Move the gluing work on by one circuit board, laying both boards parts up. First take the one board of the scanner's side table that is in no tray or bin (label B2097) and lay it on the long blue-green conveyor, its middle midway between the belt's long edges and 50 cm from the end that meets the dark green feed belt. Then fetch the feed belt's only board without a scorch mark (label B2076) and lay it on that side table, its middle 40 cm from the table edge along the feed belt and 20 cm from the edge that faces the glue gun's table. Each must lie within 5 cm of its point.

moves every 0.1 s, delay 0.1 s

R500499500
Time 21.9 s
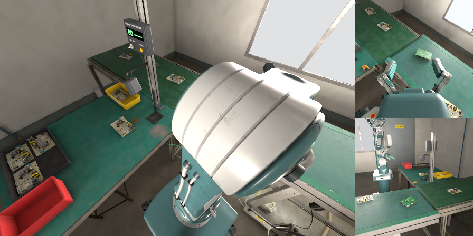C550 R581586362502537593598480505070

R488504503499496500500
R470512509498491500500
R457517512497487500500
R452520512496485500500
R449520510496484500500
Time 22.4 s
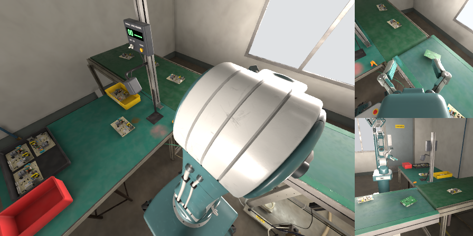C550 R567592366489540591596481520070

R447520508496484500500
R447519506496484500500
R447519505497484500500
R447519503497484500500
R447519501497484500500
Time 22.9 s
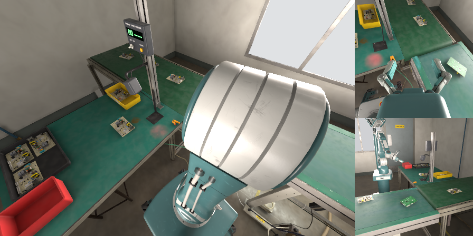C550 R539603371464546581586483547070

R446518498497485500500
R446517497497485500500
R446518495497485500500
R447518494497485500500
R447517493496486500500
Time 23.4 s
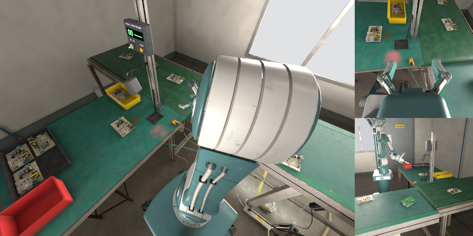C550 R510614370444550566570486570070

R448518491496486500500
R448518490496487500500
R449518489496488499500
R449519488496489498500
R450519488496490498500
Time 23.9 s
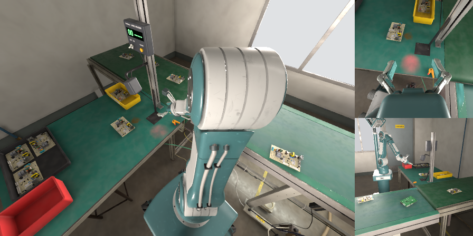C550 R481624366432555548551490585070

R450521488496491498500
R451522488495493497500
R451523488495495496500
R452524490495497494500
R453526493494500493500
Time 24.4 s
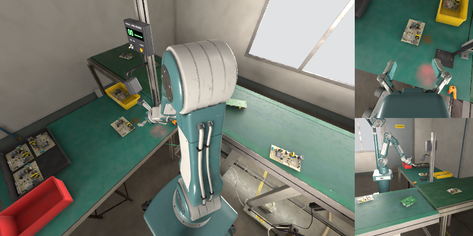C550 R454637360430563533540496592070

R454528496493503492500
R456529501494507491500
R457530505494511491500
R459532508494513492500
R462534510495514493500
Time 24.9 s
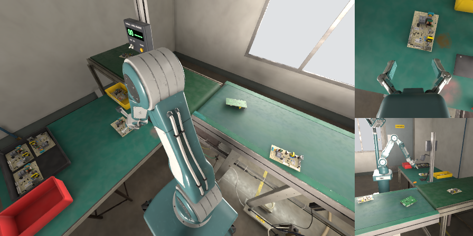C550 R430653361445577532550500587070

R467534509496511494500
R473530506
R483520504500502499500
R494507502
R500500501
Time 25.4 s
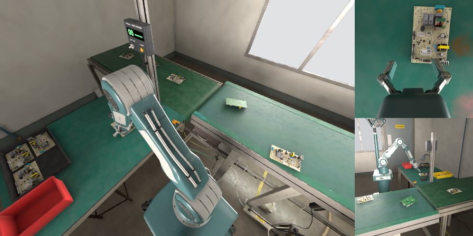C550 R415669365455582535561500579070

hold
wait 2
R501497500
R502496500
hold
R502498500
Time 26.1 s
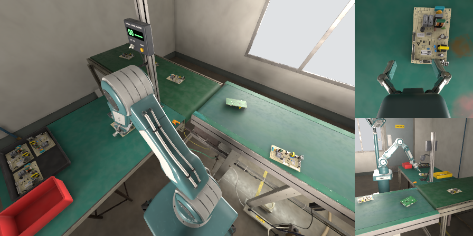C550 R415668365455582535561500579070

hold
hold
R495506504500500501460
R488513507
R488516507
R492514505
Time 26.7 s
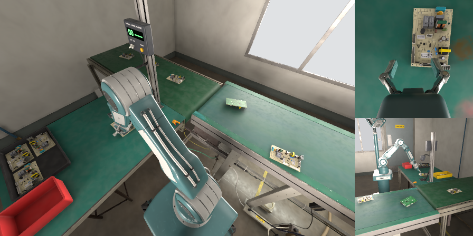C550 R412672367454582535561500579053

R495512503
R497509502
R499504501
hold
hold
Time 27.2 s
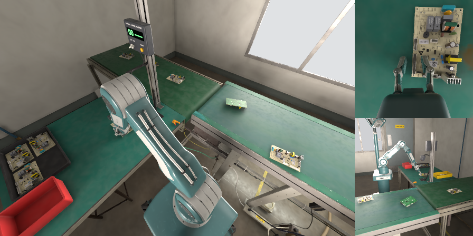C550 R410678369454582535561500579030

hold
R502498500500500500470
hold
hold
hold
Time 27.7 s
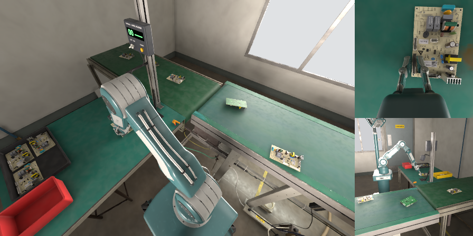C550 R410678369454582535561500579007

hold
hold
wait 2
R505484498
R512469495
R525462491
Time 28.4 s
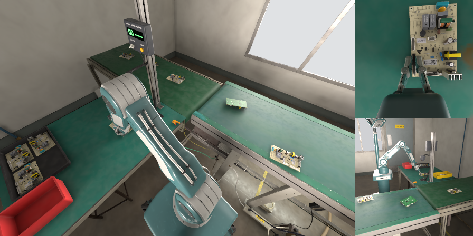C550 R411676368454582535561500579006

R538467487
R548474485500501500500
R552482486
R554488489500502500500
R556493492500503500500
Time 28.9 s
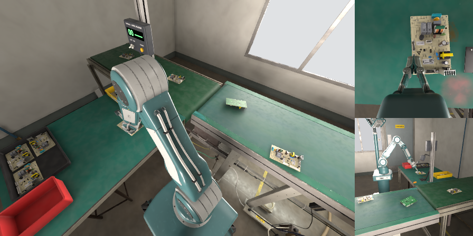C550 R431661362454582536561500579000

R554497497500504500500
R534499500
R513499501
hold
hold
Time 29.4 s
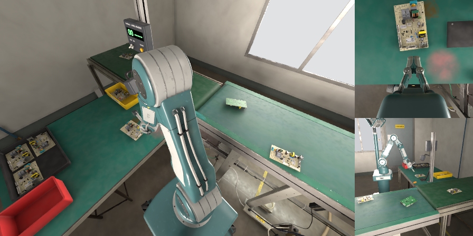C550 R451659360456581538565500576000

R485507499499497499530
R470516498499495499500
R464522498499494499500
R467523499499495499500
R474523501499497499500
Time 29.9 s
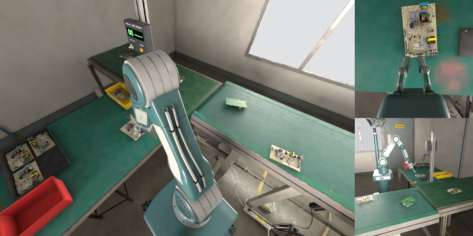C550 R441665359455583534560500580024

R481521502
R488518503500499500500
R494513502
R498507501
hold
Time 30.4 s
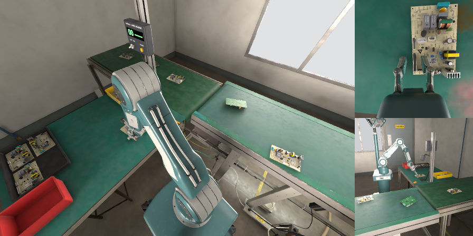C550 R431677361455584531558500582030

hold
hold
R502498500500500500470
hold
hold
hold
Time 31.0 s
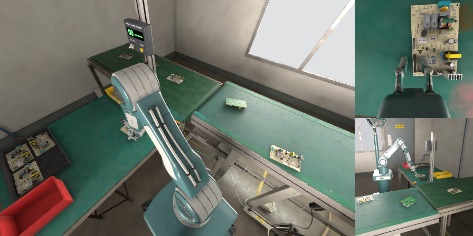C550 R431677361455584532558500582019

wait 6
R500499499
hold
hold
hold
R505485500
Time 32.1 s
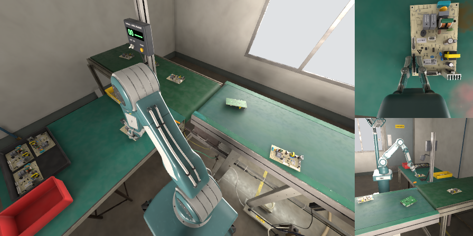C550 R431677361455583532558500582006

R511471499500501500500
R523465500501503500500
R536468500501505500500
R545475501500506500500
R549482502500507500500
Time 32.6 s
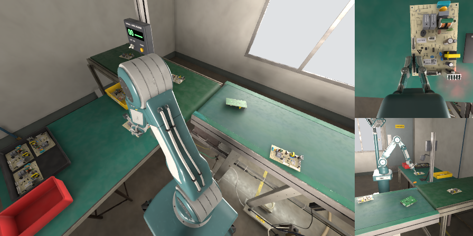C550 R440665360456583534561500579006

R551487504500508500500
R552490505500509500500
R551493508500510500500
R552495511501511500500
R552496514501511500500
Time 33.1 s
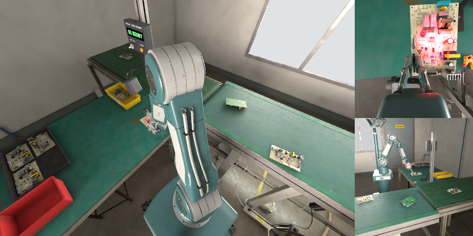C550 R467659362462583539572501569006

R551496516500511499500
R549496518500511499500
R550497519501512500500
R550497519501512500500
R550498519500512499500
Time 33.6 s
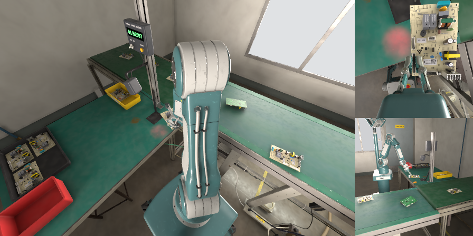C550 R494658370470583547585501553006

R550498518500512499500
R550498518501511500500
R551498517501511500500
R550498516500512499500
R546498514500511499500
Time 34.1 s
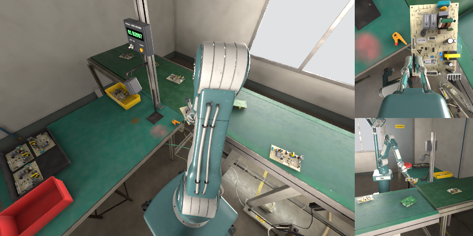C550 R521658379480583552594501534006

R539498511500509499500
R524498506
R509498502501502500500
hold
hold
